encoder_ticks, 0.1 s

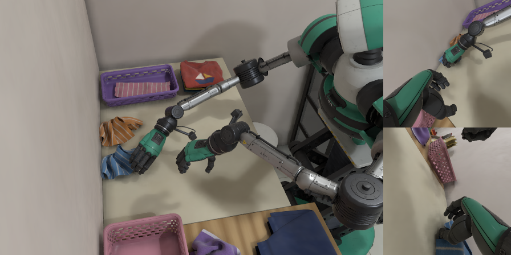R joints 62 20 -52 55 90 -27 -78, 741 -67 784, 60 12 -79, 31 88 37, 32, tips 15 23 124, 21 70 125, 4 70 125, -12 71 122, -28 73 109. L joints 101 43 -92 102 70 -56 34, 574 68 906, 1 0 -100, -86 51 -1, 50, tips 15 -15 124, 21 -79 125, 4 -79 125, -13 -80 122, -28 -82 110. Torso joints 197. Base. Camera 739 776 1772, -15 -70 -69, -98 20 0
2759,2277,1455,2669,3072,1742,1156,32,15,23,124,21,70,125,4,70,125,-12,71,122,-28,73,109,3194,2541,1001,3209,2841,1414,2439,50,15,-15,124,21,-79,125,4,-79,125,-13,-80,122,-28,-82,110,197,0,0,2048

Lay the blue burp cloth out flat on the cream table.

2760,2275,1456,2666,3073,1742,1154,32,15,23,124,21,71,125,4,71,125,-12,71,122,-28,73,109,3194,2542,1001,3209,2841,1414,2439,49,15,-14,124,21,-79,126,4,-79,125,-13,-81,122,-28,-82,110,197,0,0,2048
